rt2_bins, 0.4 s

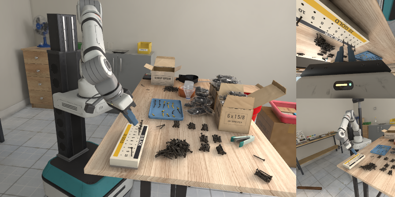R 574 -310 89, 24 49 -84, -93 36 -6, 12. Base. Camera 969 -876 412, -48 81 -33, 85 52 4

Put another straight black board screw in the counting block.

0 110 183 128 84 132 148 226 128 128 128
